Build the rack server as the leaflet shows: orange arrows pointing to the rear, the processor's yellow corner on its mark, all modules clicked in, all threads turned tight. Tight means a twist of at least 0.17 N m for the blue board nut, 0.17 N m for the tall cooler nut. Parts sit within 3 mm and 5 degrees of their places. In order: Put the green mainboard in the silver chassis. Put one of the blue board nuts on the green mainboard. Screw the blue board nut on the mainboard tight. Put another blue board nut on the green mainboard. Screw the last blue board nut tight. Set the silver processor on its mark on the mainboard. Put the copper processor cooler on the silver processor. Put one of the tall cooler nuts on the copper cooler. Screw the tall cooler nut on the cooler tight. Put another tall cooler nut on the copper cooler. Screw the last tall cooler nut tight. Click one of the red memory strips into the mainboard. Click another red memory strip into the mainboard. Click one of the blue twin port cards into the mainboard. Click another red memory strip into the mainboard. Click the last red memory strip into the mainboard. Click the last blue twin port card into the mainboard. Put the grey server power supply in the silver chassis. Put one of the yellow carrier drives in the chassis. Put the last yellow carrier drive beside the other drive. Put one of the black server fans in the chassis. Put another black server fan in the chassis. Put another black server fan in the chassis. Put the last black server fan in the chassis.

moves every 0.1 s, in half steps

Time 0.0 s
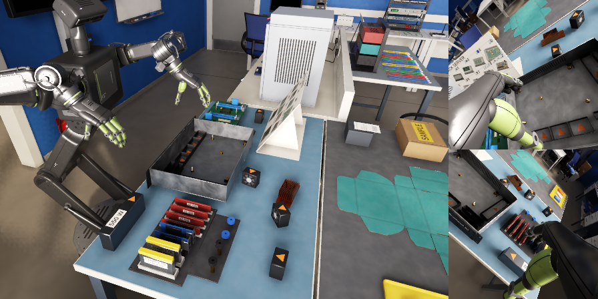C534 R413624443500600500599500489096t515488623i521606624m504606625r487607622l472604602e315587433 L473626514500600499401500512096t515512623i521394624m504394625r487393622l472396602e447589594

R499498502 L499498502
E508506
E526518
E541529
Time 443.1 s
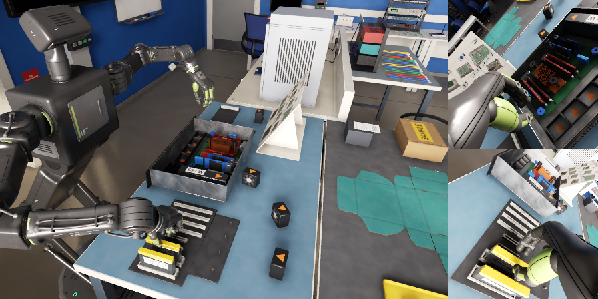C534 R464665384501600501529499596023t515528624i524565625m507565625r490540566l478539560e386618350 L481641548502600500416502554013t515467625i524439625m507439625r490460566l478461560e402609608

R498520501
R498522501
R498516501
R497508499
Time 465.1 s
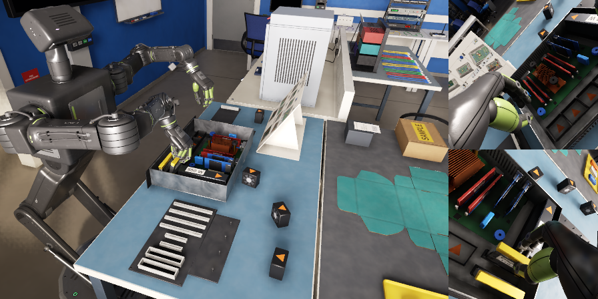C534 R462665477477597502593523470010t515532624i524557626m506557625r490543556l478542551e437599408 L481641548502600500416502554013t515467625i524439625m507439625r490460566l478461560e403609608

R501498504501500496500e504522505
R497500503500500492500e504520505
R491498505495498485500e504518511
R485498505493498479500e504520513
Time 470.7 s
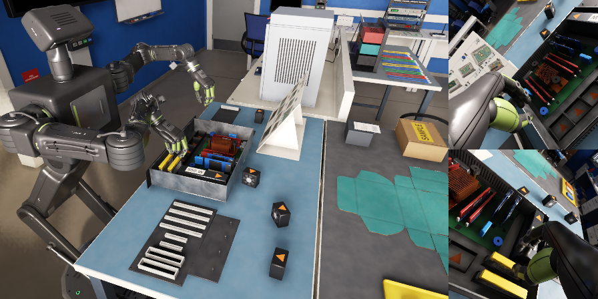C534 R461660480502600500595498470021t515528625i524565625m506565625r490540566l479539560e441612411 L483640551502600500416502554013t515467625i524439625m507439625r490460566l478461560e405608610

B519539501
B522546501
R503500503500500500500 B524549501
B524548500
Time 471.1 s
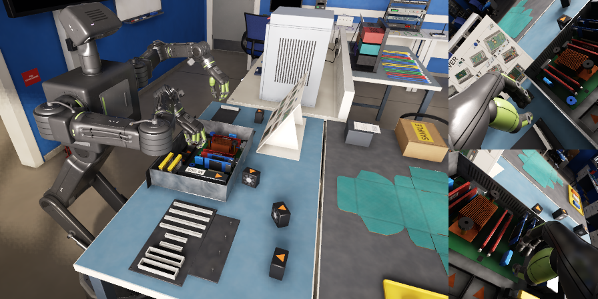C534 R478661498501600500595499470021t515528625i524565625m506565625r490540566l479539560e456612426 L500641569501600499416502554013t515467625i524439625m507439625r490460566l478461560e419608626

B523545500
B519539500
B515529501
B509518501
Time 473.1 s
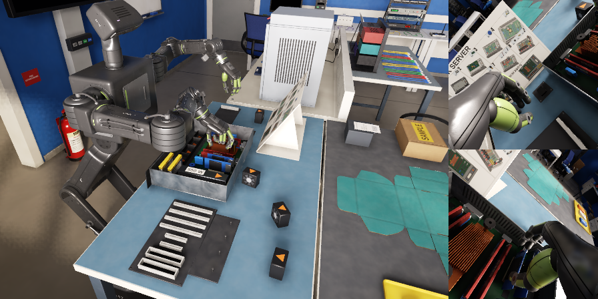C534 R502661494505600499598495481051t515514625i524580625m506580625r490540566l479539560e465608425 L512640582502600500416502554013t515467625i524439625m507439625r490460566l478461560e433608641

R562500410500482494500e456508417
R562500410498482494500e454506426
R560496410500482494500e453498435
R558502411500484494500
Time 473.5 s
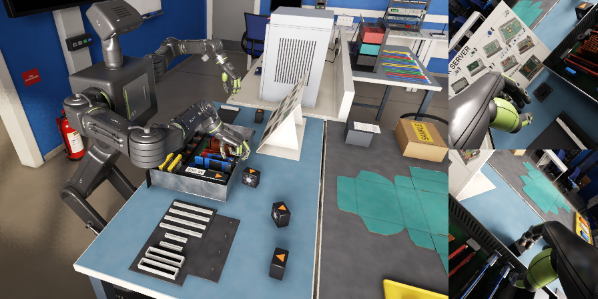C534 R516662475509600500599491495052t515513625i524580625m506581625r490540566l479539560e455609408 L512641582502600500416502554013t515467625i524439625m507439625r490460566l478461560e433608641

R559500408500484494500
R559502408500482494500
R559506408500482494500
R560508410500484494500
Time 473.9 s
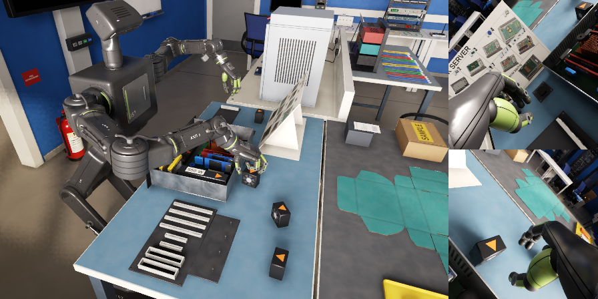C534 R530663455512599501599487508052t515513625i524580625m506581625r490540566l479539560e446610399 L512641582502600500416502554013t515467625i524439625m507439625r490460566l478461560e433608641

R560506410500484494500e485502486
R560506410500482494500e494500494
R560506410500482492500e499504498
R558508411500484494500 Le500500500
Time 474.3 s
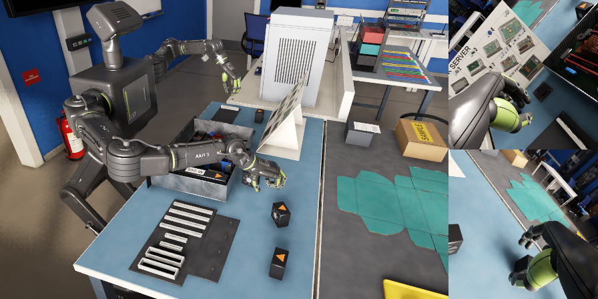C534 R544665436516599504597483520052t515513625i524580625m506581625r490540566l479539560e444611397 L512641582502600500416502554013t515467625i524439625m507439625r490460566l478461560e433609641

R552510419500486494500
R544510434500486494500
R528514454501490496500
R515508474499494498500
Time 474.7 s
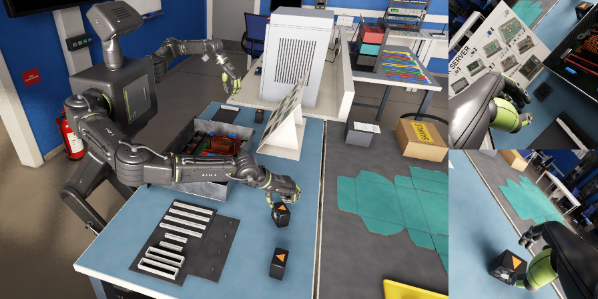C534 R553667424519598506594480528052t515513625i524580625m506581625r490540566l479539560e447617400 L513641582502600500416501554013t515467625i524439625m507439625r490460566l478461560e433609641

R505504488
hold
hold
R497500499
R497504499
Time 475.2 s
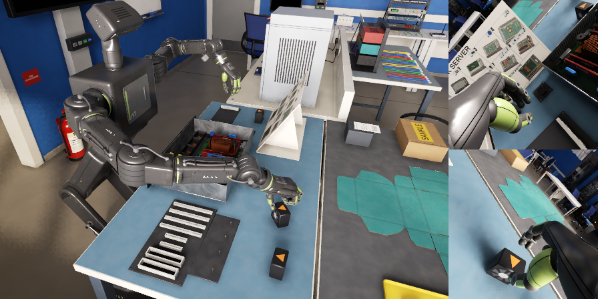C534 R553668423519598505594480529052t515513625i524580625m506581625r490540566l479539560e448618401 L512641582502600500416502554013t515467625i524439625m507439625r490460566l478461560e433609641

R497512499
R496518499
R496520499499502498500
R496520499
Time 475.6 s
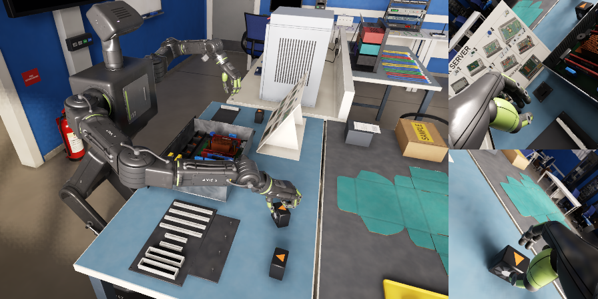C534 R553672423519598505594480528052t515513625i524580625m506581625r490540566l479539560e448620401 L512641582502600500416502554013t515467625i524439625m507439625r490460566l478461560e433609641

R497514499
R498508501
hold
hold
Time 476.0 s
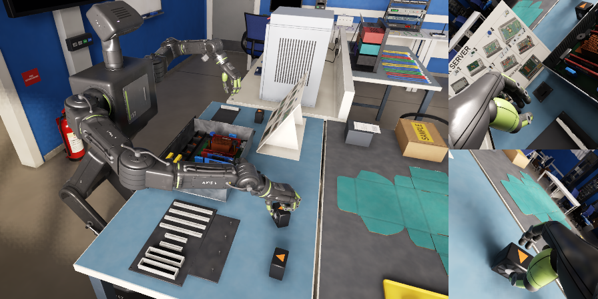C534 R553674423520598505594480528052t515513625i524580625m506581625r490540566l479539560e448621401 L512641582502600500416502554013t515467625i524439625m507439625r490460566l478461560e433609641

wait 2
Rt500506500i500495500m500495500
hold
Ri500495500
Rt500505500i500495500m500495500
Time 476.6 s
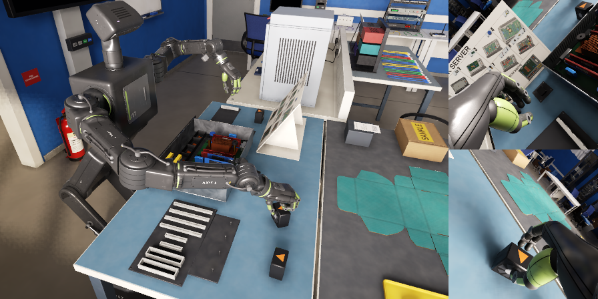C534 R553674423520598505594480528042t515518625i524575625m506576625r490540566l479539560e448621401 L512641582502600500416502554013t515467625i524439625m507439625r490460566l478461560e433609641

Ri500495500m500495500
Rt500499500i500495500
Ri499500500m500495500
Rt500505499i499498500m500499500
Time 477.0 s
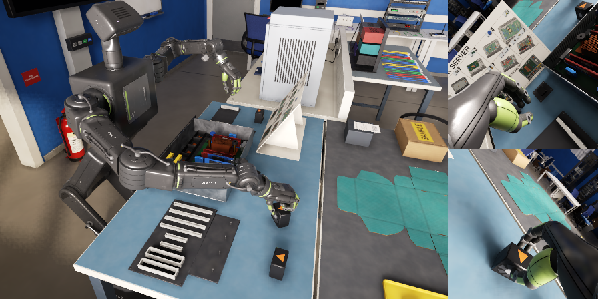C534 R553674423520598505594480528038t515518625i524571625m506571625r490540566l479539560e448621401 L512641582502600500416502554013t515467625i524439625m507439625r490460566l478461560e433609641

Rt501514498i499497499m500497499r500500498l500501498
Rt501519496i499492498m500494497r500500497l501500497
Ri499491498m500492497
Rt501517496i499490498m500491497r500500497l501501497
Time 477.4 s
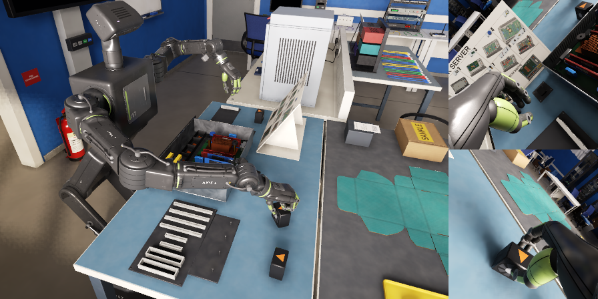C534 R553674423520598505594480528034t515522624i523571625m506571625r490540563l479539557e448621401 L512641582502600500416502554013t515467625i524439625m507439625r490460566l478461560e433609641

Rr500500497l501500497
hold
Rr500500497l500500498
hold
Rr500501497l500500498
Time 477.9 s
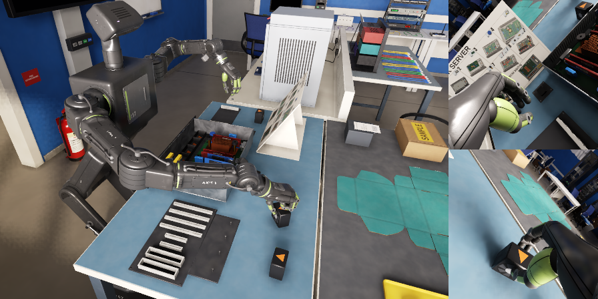C534 R553674423520598505594480528034t515522624i523571625m507571625r491540559l479540554e448621401 L512641582502600500416502554013t515467625i524439625m507439625r490460566l478461560e433609641

R497492499
R496486499l500501498
R491472505502494499500r499501499
R481458514502488499500
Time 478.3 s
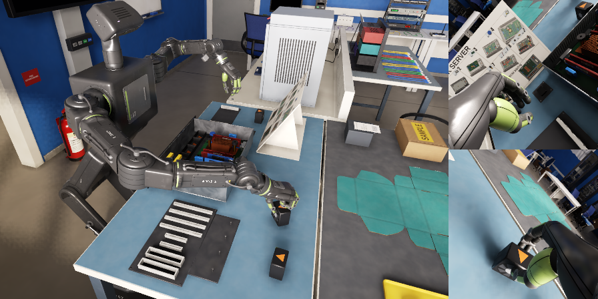C534 R553672424519598506593480529034t515522624i523570625m507571625r490541557l479540552e447620401 L512641582502600500416501554013t515467625i524439625m507439625r490460566l478461560e433609641

R468448533502474499500
R454446548502462499500r500501499l500501499
R443450560502452499500
R435454568502446499500e486496488
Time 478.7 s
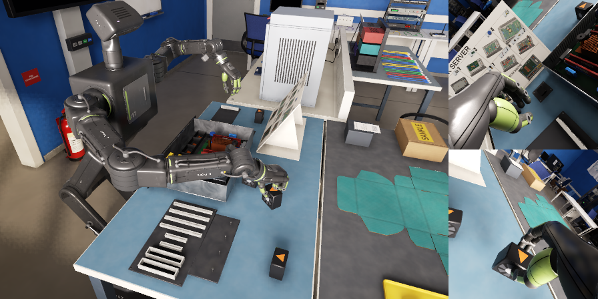C534 R544661433518598511583479552034t515522624i523570625m507571625r490542556l478541551e443618397 L512641582502600500416502554013t515467625i524439625m507439625r490460566l478461560e433609641

R433456573504444499500e491496492
R434456571504444499500e502498499
R433458573504442501500e508500506
R433460575504442501500e516496512
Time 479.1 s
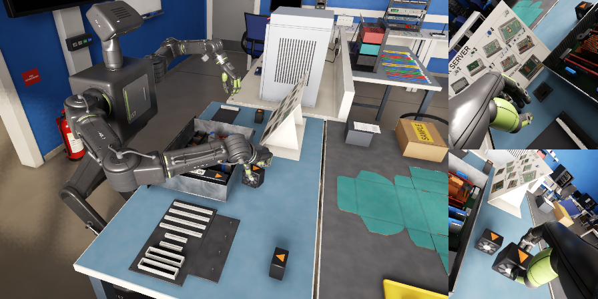C534 R529652449512597519554477581034t515522624i523570625m507571625r490542556l478542551e442617396 L512641582502600500416501554013t515467625i524439625m507439625r490460566l478461560e433609641

R431468576503442501500
R430474578503440503500
R430484578503438503500
R431490580503438503500
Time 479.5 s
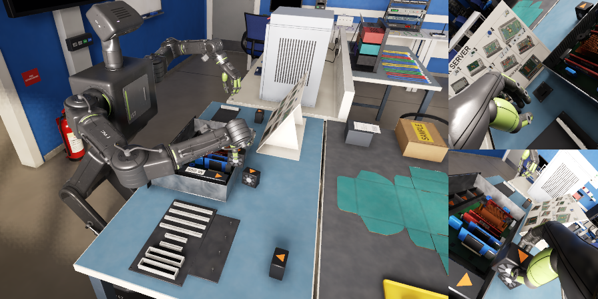C534 R514647466502597524513476596034t515522624i523570625m507571625r490542556l478542551e447618400 L512641582502600500416502554013t515467625i524439625m507439625r490460566l478461560e433609641

R429494581503438503500e538506541
R429498581503440503500e539504544
R428500579503440503500e541504550
R429502581503438503500
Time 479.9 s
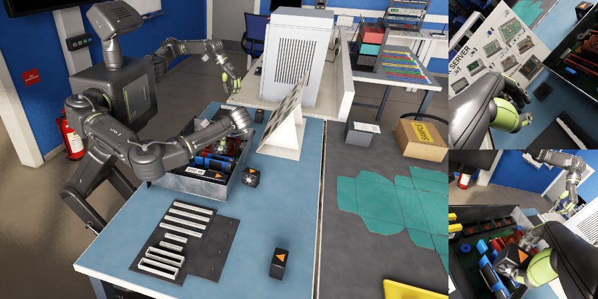C534 R499647484488597523470474592034t515522624i523570625m507571625r490542556l478542551e455619409 L512641582502600500416501554013t515467625i524439625m507439625r490460566l478461560e433609641

R429504581501438504500
R429506581501440504500
R429508581501440504500e541506584
R428508579501440504500e539502593
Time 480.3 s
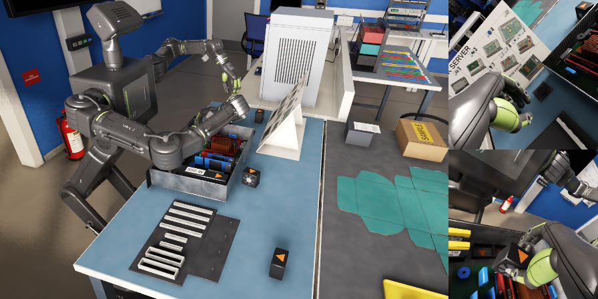C534 R483649502477596516432472568034t515522624i523570625m507571625r490542556l478542551e465621426 L512641582502600500416502554013t515467625i524439625m507439625r490460566l478461560e433609641

R430510578501442502500e532504595
R435516573501446502500e528496598
R447528558499456503500e519484580
R462538541501470502500e513482561
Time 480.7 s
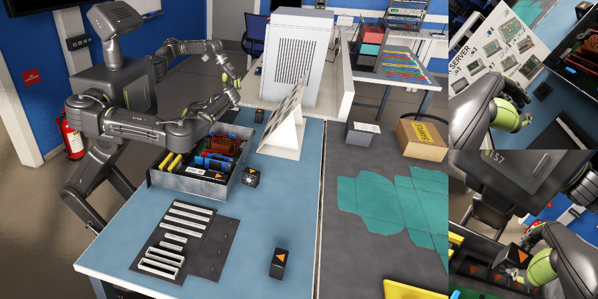C534 R470653517471595505411471536034t515522624i523570625m507571625r490542556l478542551e470620445 L512641582502600500416502554013t515467625i524439625m507439625r490460566l478461560e433609641

R479548521501484502500e506498538
R489552505500494500500
R496540499
R497524499
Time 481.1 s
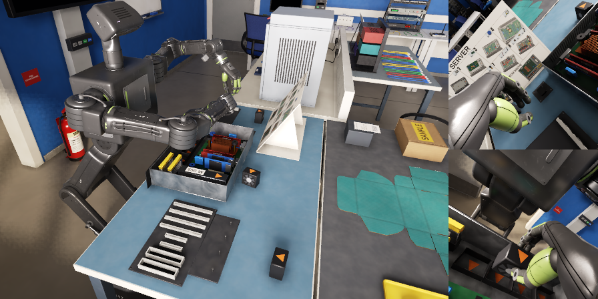C534 R467663520470595502409470529034t515522624i523570625m507571625r490542556l478542551e471622450 L512641582502600500416501554013t515467625i524439625m507439625r490460566l478461560e434609641

R497510499
R497502499
hold
hold
R498500501499500498500
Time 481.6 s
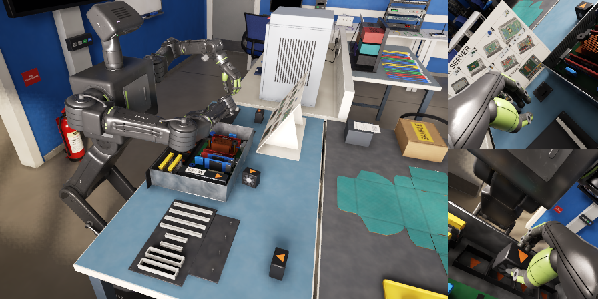C534 R467665520470595502409470529034t515522624i523570625m507571625r490542556l478542551e470623450 L512641582502600500416502554013t515467625i524439625m507439625r490460566l478461560e434609641

R498506501496500495500
R497510503496500495500
R497512503497498497500
R498508501
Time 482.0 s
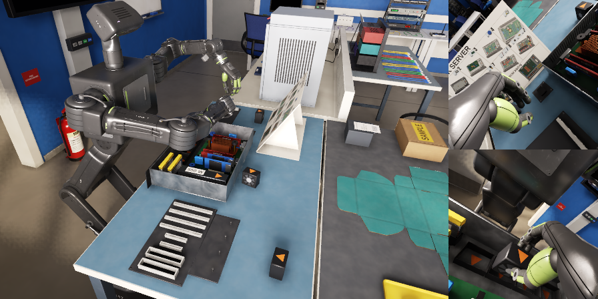C534 R467668520472596500408474529034t515522624i523570625m507571625r490542556l478542551e471623451 L512641582502600500416502554013t515467625i524439625m507439625r490460566l478461560e434609641

R499504498499500498500
R502502499
R503500501
R503498503499500498500
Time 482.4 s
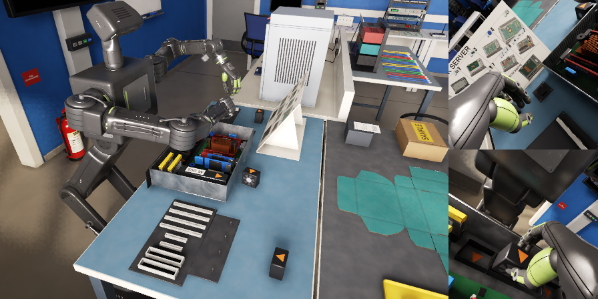C534 R468669521473596500408474530034t515522624i523570625m507571625r490542556l478542551e471624452 L512641582502600500416502554013t515467625i524439625m507439625r490460566l478461560e434609641

R503498503499500496500
R499500503498500494500
R496502501500500492500
R494504500499500490500
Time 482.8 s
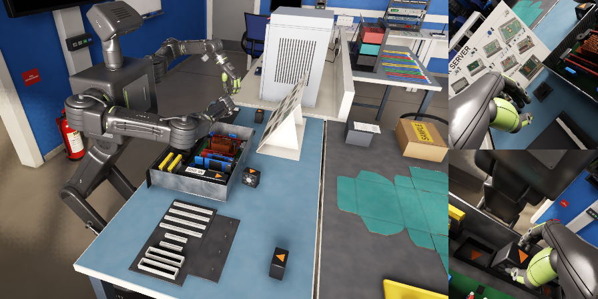C534 R468669522477597499407478530034t516522624i523570625m507571625r490542556l478542551e471623452 L512641582502600500416502554013t515467625i524439625m507439625r490460566l478461560e434609641

R493504498499500490500
R492506496503500491500
R492508494508500491500
R491506492508500493500
